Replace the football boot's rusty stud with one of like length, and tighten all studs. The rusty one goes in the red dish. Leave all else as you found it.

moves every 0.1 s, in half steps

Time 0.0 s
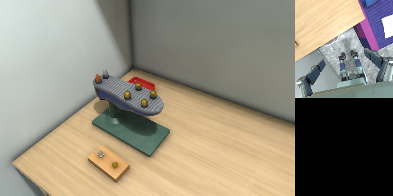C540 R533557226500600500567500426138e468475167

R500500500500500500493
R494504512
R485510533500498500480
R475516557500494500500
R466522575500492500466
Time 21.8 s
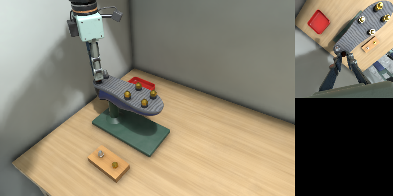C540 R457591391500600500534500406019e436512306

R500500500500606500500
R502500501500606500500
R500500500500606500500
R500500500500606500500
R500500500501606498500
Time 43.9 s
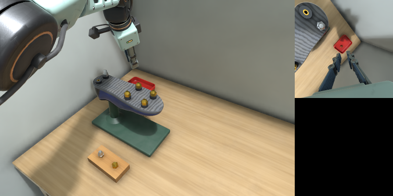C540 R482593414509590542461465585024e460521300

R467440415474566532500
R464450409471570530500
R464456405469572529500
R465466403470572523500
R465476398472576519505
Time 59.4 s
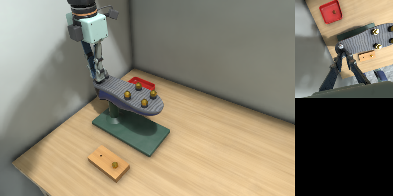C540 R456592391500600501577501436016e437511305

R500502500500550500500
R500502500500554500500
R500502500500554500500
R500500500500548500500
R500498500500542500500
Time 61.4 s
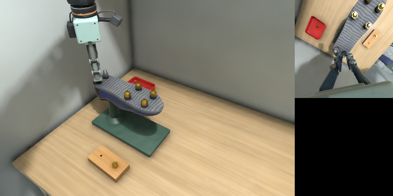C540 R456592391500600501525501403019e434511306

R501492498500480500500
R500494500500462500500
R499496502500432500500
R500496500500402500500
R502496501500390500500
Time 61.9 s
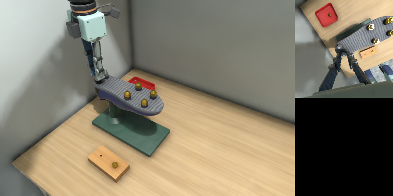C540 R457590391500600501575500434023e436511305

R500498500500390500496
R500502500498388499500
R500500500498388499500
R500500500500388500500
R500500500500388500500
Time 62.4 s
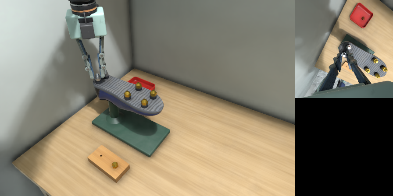C540 R457590391500600501595499532019e441512304

R500500500500388500500
R499502502500390500500
R500500500500390500500
R500500500498388499500
R500500500501388498500
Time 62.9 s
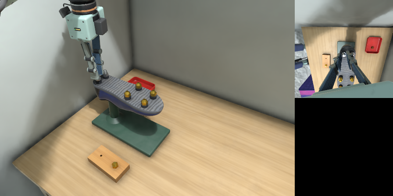C540 R457590391500600501519499598019e445514304

R500500500500390500500
R500498500500390500500
R500502500500392500500
R498500499500416500500
R500500500500446500491
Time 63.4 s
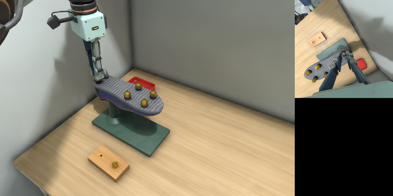C540 R457590391500600501436499577019e449515303

R499500502500476500500
R500500500500498500500
R499500502501520498500
R499500502500540500496
R500500500500570500500
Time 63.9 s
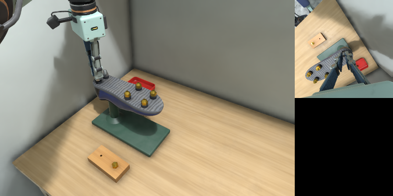C540 R457590391501600501442500582012e448515303

R500500500500596500500
R500500500500610500500
R500500500500610500500
R500500500500612500500
R500500500500610500500e490496502
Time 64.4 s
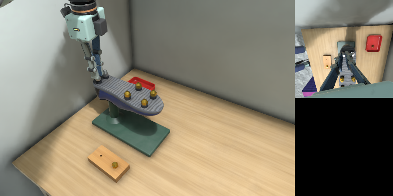C540 R457590391500600501544499590012e444513304

R500500500500612500500
R500500500500612500500
R500500500500610500500
R500500500500610500500
R500500500500612500500
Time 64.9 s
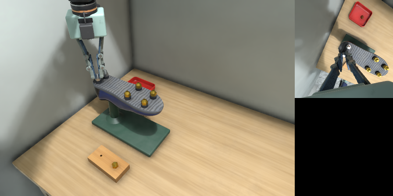C540 R456590391500600501600500507012e441512305

R500500500500612500500
R500500500500610500500
R500500500500612500500
R500500500500610500500
R500500500500612500500
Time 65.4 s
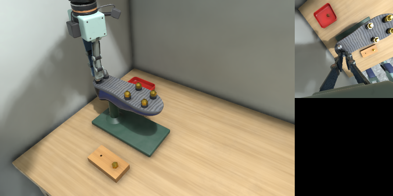C540 R456590391500600501557501418012e436511306

R502500501500610500500
R502500501500610500500
R502500501501612498500
R502500501501610498500
R502500501500612500500
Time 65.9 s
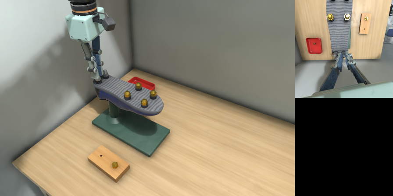C540 R456590391500600501459501409012e431511307

R502500501500610500500
R502500501500612500500
R502500501501602498500
R502500501501566498500
hold
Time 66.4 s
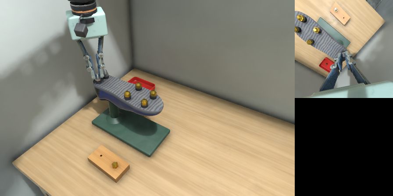C540 R456590391500600501406501466012e427511308

R502500501500504500500
hold
hold
R502500501500482500510
R502500501500462500507
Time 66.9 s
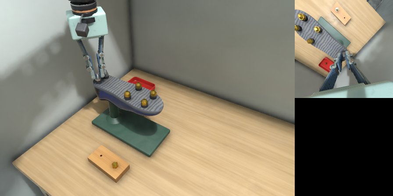C540 R457590391500600501408501460019e428511308

R501500498500434500500
R498500499501408498500
R498500499500396500500
R500500500498394499500
R500502500498394499500
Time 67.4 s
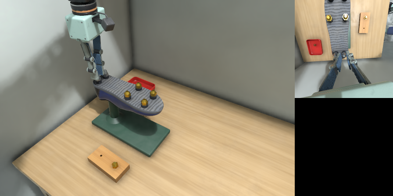C540 R457590391501600501472501404019e431511307

R500500500500396500500
R500500500500394500500
R500500500500394500500
R498500499500394500500
R501500498500394500500
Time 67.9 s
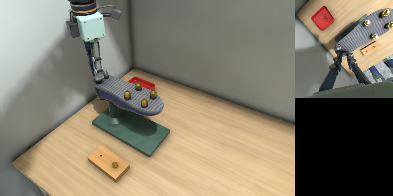C540 R456590391500600501557501418019e435511306

R500500500500394500500
R500502500498394499500
R500500500498394499500
R500500500500394500500e522506496
R498500499500396500500
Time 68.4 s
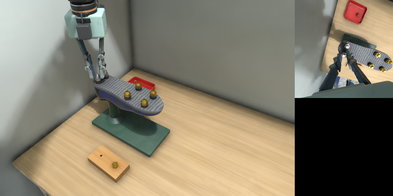C540 R457590391500600501599500512019e440512305

R500500500500394500500
R499500502500394500500
R500500500500394500500
R500500500498394499500
R498500499500394500500
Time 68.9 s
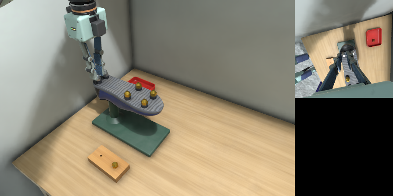C540 R457590391500600501552499585019e444513304

R499500502500396500500
R500500500501392498500
R500500500501394498500
R501500498500394500500
R500500500498396499500
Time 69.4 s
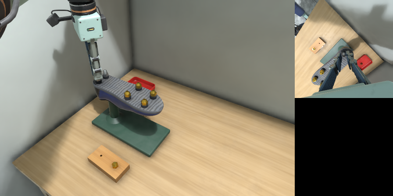C540 R456590391500600501449499586019e448515303

R500502500498398499500
R498500499500422500500
R500500500500446500491
R500500500500476500500
R500500500500498500500
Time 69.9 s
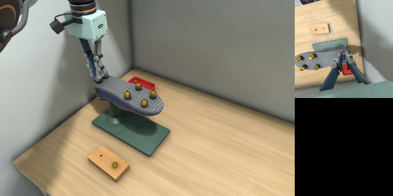C540 R457590391501600501413500549013e450516303

R499500502500520500496
R499500502500538500500
R500500500502568501500
R500500500502596501506
R500500500500608500500
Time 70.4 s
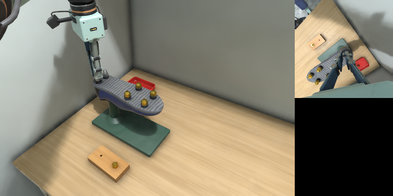C540 R457590391500600501456499590012e448515303

R500500500500608500500e489496503
R500500500500606500500
R500500500500608500500
R500500500500608500500
R500500500500610500500
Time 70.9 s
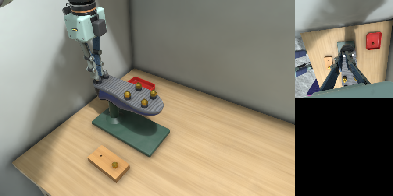C540 R456590391501600501543499590012e445513303

R500500500500610500500
R501500498500610500500
R501500498500608500500
R501500498500608500500
R501500498500608500500
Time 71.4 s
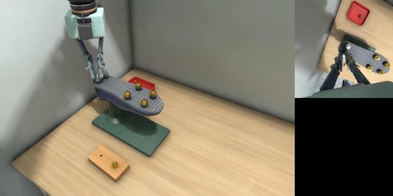C540 R456590391501600501599499511012e440512304

R501500498502610501500
R501500498500610500500
R501500498499608502500
R499500497500606500500
R499500497500608500500
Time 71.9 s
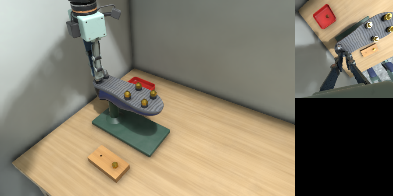C540 R456590391500600501554501416012e436511305

R500500500500610500500
R500500500500608500500
R500500500500608500500
R500500500500608500500
R500500500500608500500
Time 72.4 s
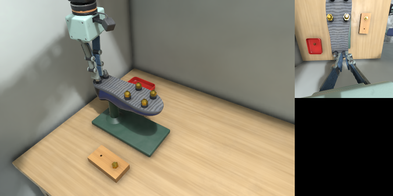C540 R456590391500600501466501406012e431511307

R500500500500608500500
R500500500500608500500
R500500500500602500500
R500500500500564500500
hold
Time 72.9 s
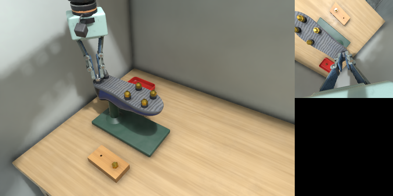C540 R456590391500600501405500467012e427512308

hold
hold
R500500500500484500510
R500500500500464500507
R500500500500434500500
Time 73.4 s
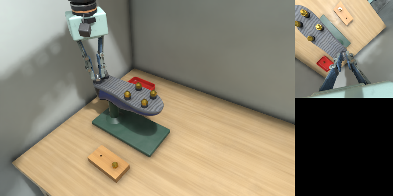C540 R456590391500600501413501450019e428511308

R500500500500408500500
R500500500500398500500
R502500501501394498500
R500500500500394500500
R501500498500394500500
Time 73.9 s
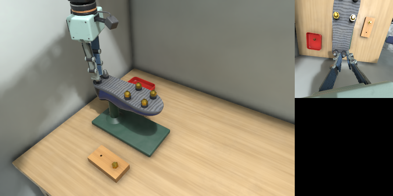C540 R456590391500600501491501400019e432511306

R500502500500394500500
R500500500500394500500e523500494
R498500499498394499500
R501500498498394499500
R500500500500394500500
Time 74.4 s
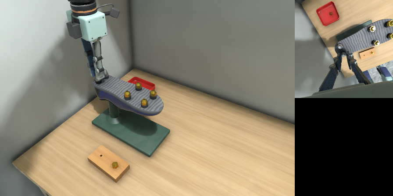C540 R456590391500600501579500438019e437511305

R499500502500396500500
R500500500500394500500
R500500500500394500500
R500500500500396500500
R498500499500394500500
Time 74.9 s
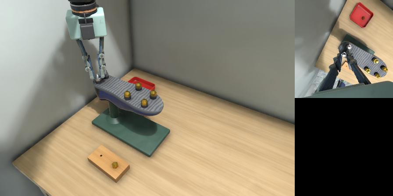C540 R456590391500600501598500522019e441512304

R500502500500394500500
R500502500500394500500
R500500500499394497500
R500500500501400498500
R500500500500424500500
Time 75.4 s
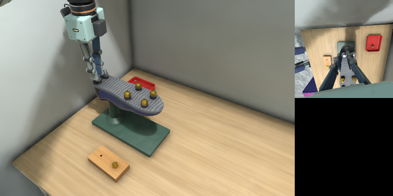C540 R457591391501600501529499596019e445513303

R500500500500450500500
R497498501500462500500
R500500500500464500500
R502500501500466500500
R500500500500462500500
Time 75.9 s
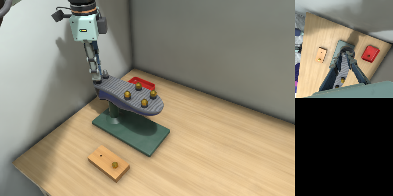C540 R457590391500600501494499600019e446514303

R500500500500436500500
R500502500498410499500
R500502500498396499500
R500500500500398500500
R500498500500422500500
